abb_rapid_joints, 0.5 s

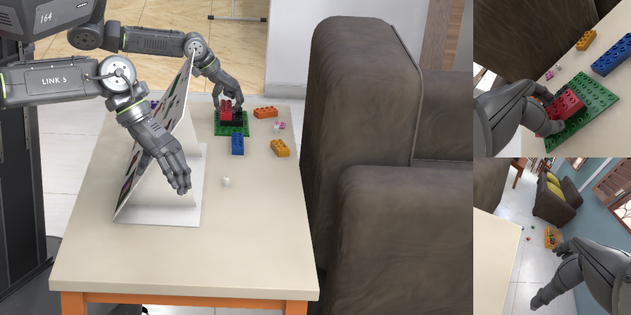R joints 54 58 -67 115 39 -69 59, 520 -227 241, 0 0 -100, 100 0 0, 81, tips 13 -10 103, 18 89 104, 3 90 105, -11 90 102, -24 88 86. L joints -32 14 42 101 37 -48 -10, 246 521 40, 0 0 -100, -87 -49 0, 28, tips 13 -18 104, 20 -59 105, 5 -58 104, -8 -36 47, -18 -35 43. Torso joints 670. Base. Camera 1198 -1279 923, -40 80 -45, 88 47 5
T_ROB_R: MoveAbsJ [54.0,58.1,-67.5,114.9,38.7,-68.5,59.3], vmax, fine, tool0;
T_ROB_R: g_MoveTo 80.6;
T_ROB_R: Set_thumb [12.5,-10.3,103.3];
T_ROB_R: Set_index [17.7,89.0,104.3];
T_ROB_R: Set_middle [3.3,89.6,105.3];
T_ROB_R: Set_ring [-10.5,89.9,102.2];
T_ROB_R: Set_little [-23.7,87.8,85.8];
T_ROB_L: MoveAbsJ [-32.4,14.2,41.7,100.9,36.7,-47.6,-9.6], vmax, fine, tool0;
T_ROB_L: g_MoveTo 27.9;
T_ROB_L: Set_thumb [13.1,-18.0,104.1];
T_ROB_L: Set_index [19.6,-58.6,104.8];
T_ROB_L: Set_middle [5.1,-58.4,103.9];
T_ROB_L: Set_ring [-8.2,-36.5,47.3];
T_ROB_L: Set_little [-18.2,-35.0,43.1];
Set_torso [670.1];
Set_base [0.0,0.0,0.0];

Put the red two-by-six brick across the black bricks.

T_ROB_L: MoveAbsJ [-33.3,14.7,42.1,103.2,37.3,-49.4,-9.2], vmax, fine, tool0;
T_ROB_L: g_MoveTo 45.6;
T_ROB_L: Set_thumb [13.0,-9.1,104.1];
T_ROB_L: Set_index [19.5,-69.2,104.9];
T_ROB_L: Set_middle [5.1,-69.0,105.0];
T_ROB_L: Set_ring [-8.2,-36.5,50.3];
T_ROB_L: Set_little [-18.2,-34.0,46.1];
